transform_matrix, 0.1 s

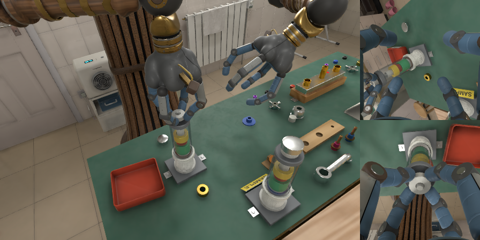R 721 8 234, 0 0 -100, -63 -78 0, 29, tips 0 -24 178, 24 0 178, 0 24 178, -24 0 177. L 642 230 209, -22 -64 -74, -50 72 -48, 100, tips 0 60 179, 60 0 179, 0 -59 179, -59 0 179. Base. Camera 1146 -83 601, -73 16 -67, 30 95 -10
right matrix: 0.776 -0.631 -0.004 0.721 -0.631 -0.776 0.004 0.008 -0.006 -0.001 -1.000 0.234; gripper: 0.029; thumb: 0.000 -0.024 0.178; index: 0.024 0.000 0.178; middle: 0.000 0.024 0.178; ring: -0.024 0.000 0.177
left matrix: -0.836 -0.504 -0.218 0.642 -0.269 0.721 -0.638 0.230 0.479 -0.475 -0.738 0.209; gripper: 0.100; thumb: 0.000 0.060 0.179; index: 0.060 0.000 0.179; middle: 0.000 -0.059 0.179; ring: -0.059 0.000 0.179
base: 0.000 0.000 0.000

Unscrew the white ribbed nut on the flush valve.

right matrix: 0.589 -0.808 -0.004 0.720 -0.808 -0.589 0.004 0.008 -0.005 0.001 -1.000 0.234; gripper: 0.030; thumb: 0.000 -0.026 0.178; index: 0.026 0.000 0.178; middle: 0.000 0.025 0.178; ring: -0.025 0.000 0.177
left matrix: -0.836 -0.504 -0.218 0.642 -0.269 0.721 -0.638 0.230 0.479 -0.475 -0.738 0.208; middle: 0.000 -0.060 0.179; ring: -0.060 0.000 0.179
